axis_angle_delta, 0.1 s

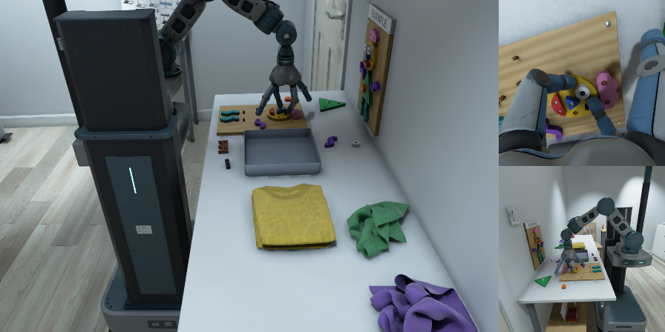R 218 -437 44, 0 0 -100, -84 -54 0, 34, tips 0 -26 157, 110 0 149, 0 27 157, -111 0 149. Base. Camera -1126 -370 644, 84 4 -54, 3 -100 -3

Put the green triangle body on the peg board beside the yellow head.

position: 0.0 0.0 0.5; gripper: 3.5; thumb: 0.0 -0.1 0.0; index: 1.3 0.0 -1.0; ring: -1.1 0.0 -0.8
